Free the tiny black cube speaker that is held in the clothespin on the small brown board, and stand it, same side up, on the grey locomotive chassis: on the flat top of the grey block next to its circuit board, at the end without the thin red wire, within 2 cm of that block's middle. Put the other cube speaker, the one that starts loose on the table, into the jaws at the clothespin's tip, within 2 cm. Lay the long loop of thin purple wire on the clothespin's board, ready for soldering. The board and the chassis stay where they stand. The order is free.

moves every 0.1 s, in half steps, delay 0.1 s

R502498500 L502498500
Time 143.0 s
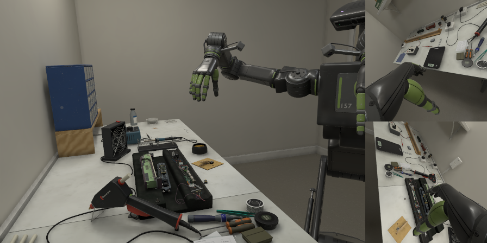C512 R523528487500600499446499416096t515488623i521606624m504606625r487607622l472604602e561509573 L600537394499600500553500585096t515512623i521394624m504394625r487393622l472396602e683513390

Rm500498500
Ri498500500m500481499r500489501l500498501
Ri496500500m500456485r500458494l502476507
Ri495500500m502446462r502437467l506446496
Rm502461457r503451448l507440467
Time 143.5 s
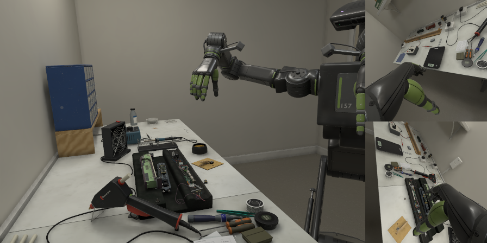C512 R523529487500600499446499416085t515488623i518605624m504570616r487574619l473587608e561509573 L600537394500600500553500585096t515512623i521394624m504394625r487393622l472396602e683513390

R504496501i498500500m502484471l505464455
Rl501491466
Rm500499494l500501485
Rt500501500i500499500m500500495r500501495
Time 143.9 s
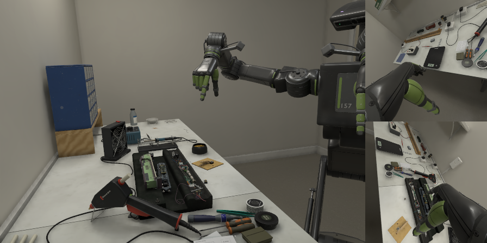C512 R523528487500600499446499416072t515488623i515605624m506543579r490539571l479538563e561509573 L600537394500600500553500585096t515512623i521394624m504394625r487393622l472396602e683513390

R503508503501502502500t500512501i500489501
R504526507503506505500t500515501i500487501
R504548516504510507500t500513498i500485494
R505568522508514510500t500511492i500486486
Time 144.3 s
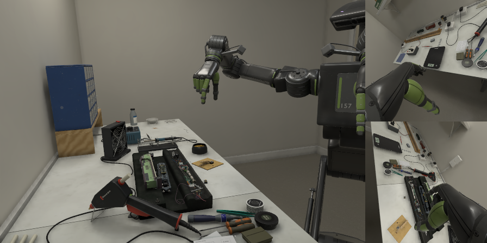C512 R523533488497600501444499417052t515501624i515593625m506543574r490540566l479539560e563508575 L600537394500600500553500585096t515512623i521394624m504394625r487393622l472396602e683513390

R506584526509516513500t501512484i501488484
R506590526509516513500t501510486i501490490
R506592526509516513500t500511490i501490496
R506594526511518513500t501511496i501490499
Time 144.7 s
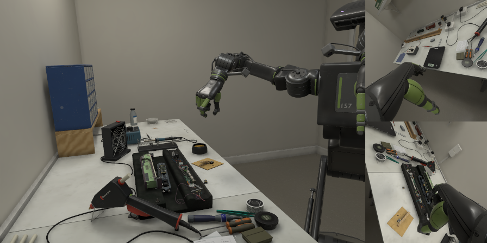C512 R523552494489599508434499424029t516516609i516575608m506543574r490540566l479539560e570502580 L600537394500600500553500585096t515512623i521394624m504394625r487393622l472396602e683513390

R505594528511518513500t501506499i501495500
R505594528511518515500t500502500i500496500
R506592524509516515500i500498500
R505586520507514512500
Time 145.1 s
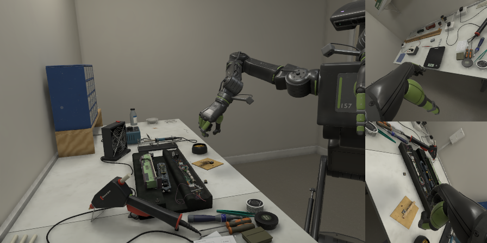C512 R524573501482597518425498434017t517523607i517567608m506543574r490540566l479539560e569501579 L600537394500600500553500585096t515512623i521394624m504394625r487393622l472396602e683513390

R506574516506510508500t500504500
R505560512t500501499i500498499l500501499
R504546509t501504498i501495498m500500498r500501498l500501498
R504534507t501500500i500499500m500501500r500501500l500500499
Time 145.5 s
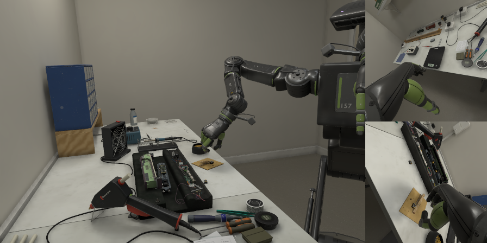C512 R524589504479595522421497438014t517525606i517566607m506543574r490540566l478539559e564507575 L600537394500600500553500585096t515512623i521394624m504394625r487393622l472396602e683513390

R503520503t500503500i500498500m500500499r500500499l501500499
R502508500t500501501i499503501m500500501r500500501l500500501
Ri500502500m500500501l500500501
R502496500r500500501
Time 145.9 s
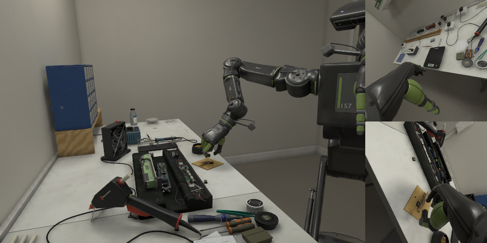C512 R525594504479595522421497438011t517528606i517565608m506543573r490541566l479539559e562508574 L600537394500600500553500585096t515512623i521394624m504394625r487393622l472396602e683513390

hold
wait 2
R502494500
hold
hold
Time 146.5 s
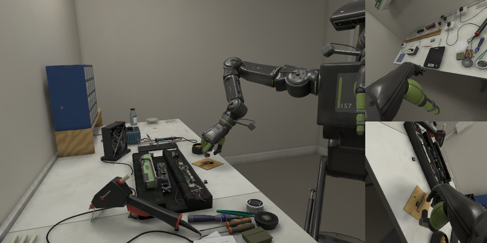C512 R525593505479595522421497438012t517528606i518566607m506544574r490540566l478539560e562508574 L600537394500600500553500585096t515512623i521394624m504394625r487393622l472396602e683513390

R504500499
R503510495
R504522491
R503526488
R502524490
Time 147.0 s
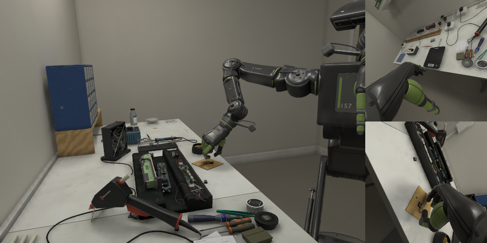C512 R525596503479595522421497438012t517528606i518566607m506544574r490540566l478539560e561510573 L600537394500600500553500585096t515512623i521394624m504394625r487393622l472396602e683513390

R504518493
R503510495
R503504497
R502500500
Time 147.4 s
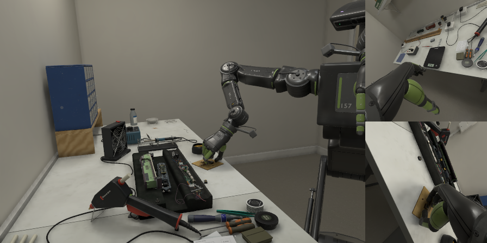C512 R525600502479595522421497438012t517528606i518566607m506544574r490540566l478539560e558514571 L600537394500600500553500585096t515512623i521394624m504394625r487393622l472396602e683513390

hold
hold
R499498504
R496500507
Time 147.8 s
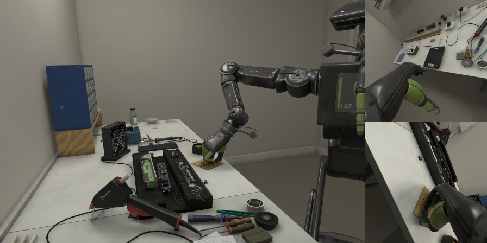C512 R525601502479595522421497438012t517528606i518566607m506544574r490540566l478539560e558514571 L600537394500600500553500585096t515512623i521394624m504394625r487393622l472396602e683513390

R497500505
Rt500499500
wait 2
Rt500504501i500496501
hold
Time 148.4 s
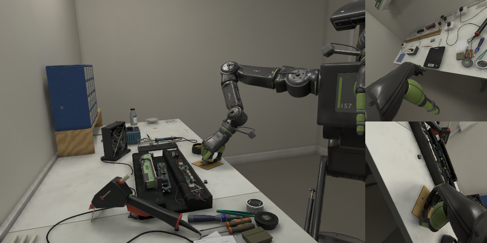C512 R524601502479595522421497438012t517528606i518566607m506544574r490540566l478539560e558513571 L600537394500600500553500585096t515512623i521394624m504394625r487393622l472396602e683513390

Ri500495500
Rt501503500i501495500
Ri501495500
Rt500502500i500495500
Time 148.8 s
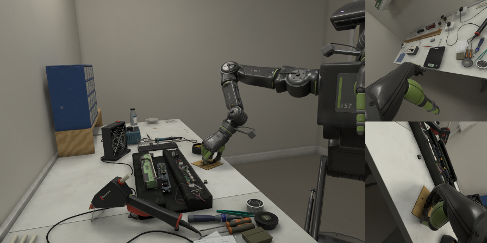C512 R524601502479595522421497438006t517532607i518561608m506544574r490540566l478539560e558513571 L600537394500600500553500585096t515512623i521394624m504394625r487393622l472396602e682513390

Rt500498500i499500500
Rt500501499i500498499m500500499r500500499l500500499
Rt501502498m500500497r500500497l501500497
R502494499t501504499i501496499
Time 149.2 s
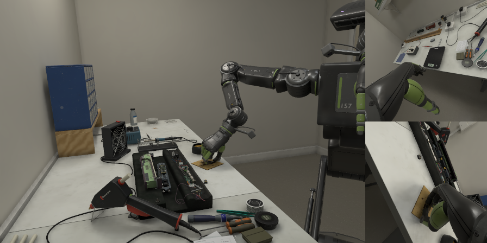C512 R524601502479595522421497438004t517532606i518559607m506544574r490541566l478539559e558513571 L600537394500600500553500585096t515512623i521394624m504394625r487393622l472396602e682513390

R504488499m500500497r500500497l501501497
R502480499m500500497r500500497
R503474497t500502499i500498499m500500497r500500497l500500498
R500462485500502502500m500500497r500501498l500500498
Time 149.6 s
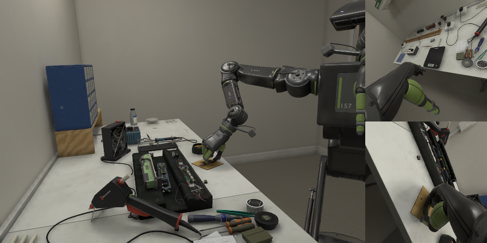C512 R524599502479595522421497438003t518533606i519558608m506544570r490540562l479540556e559512571 L600537394500600500553500585096t515512623i521394624m504394625r487393622l472396602e683513390

R499450471501504502500m500500499l500500499
R496440450502506500500
R495438433502506500500
R492452417502508500500
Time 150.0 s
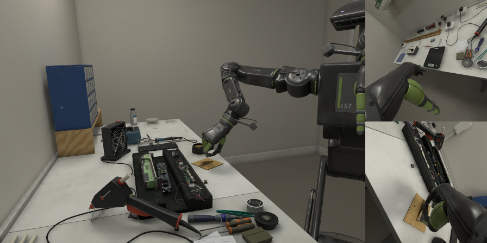C512 R524589496479595523420497441003t518533606i518559608m506544567r490541560l479540554e557514570 L600537394500600500553500585096t515512623i521394624m504394625r487393622l472396602e683513390

R493472405502508500500
R492488401501506502500
R493496399501506502500e461574393
R493500397503508503500e469560387
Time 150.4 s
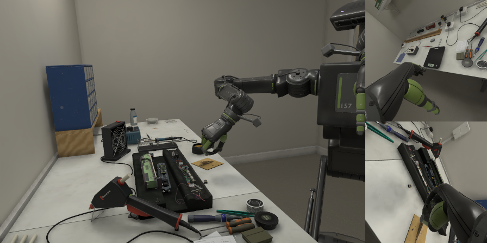C512 R522582476480594526417497445003t518533606i518559608m506544567r490541560l479540554e547531554 L600537394500600500553500585096t515512623i521394624m504394625r487393622l472396602e683513390

R493500399501506502500e481552388
R495500400501506502500e491544390
R495500400501506502500e499536390
R495498400501506502500e506522390
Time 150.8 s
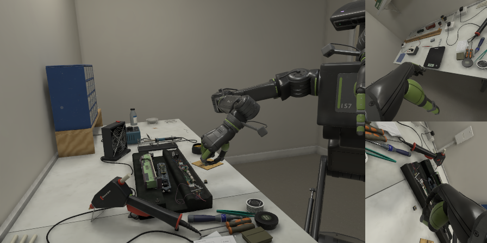C512 R519583454481594529414498450003t518533606i518559608m506544567r490541560l479540554e542543529 L600537394500600500553500585096t515512623i521394624m504394625r487393622l472396602e683513390

R493500399501506502500t499501500l500500501
R492500401501506502500 L504498501
R492500401501506504500i501496498
R492500401499506504500t500503499i501495498
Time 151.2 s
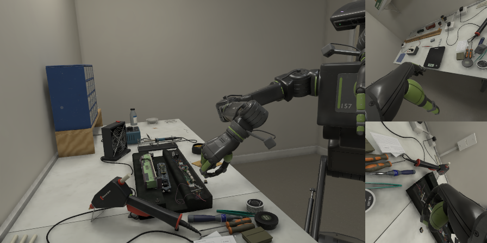C512 R517583432482593531411498454003t517533607i518559608m506544567r490541560l479540555e545546504 L600537394500600500553500585096t515512623i521394624m504394625r487393622l472396602e683513390

R493504407500506502500m500500499r499500499l500501499
R492518428500504502500r499501498l500501498
R489530454500502502500m500501498
R489534479
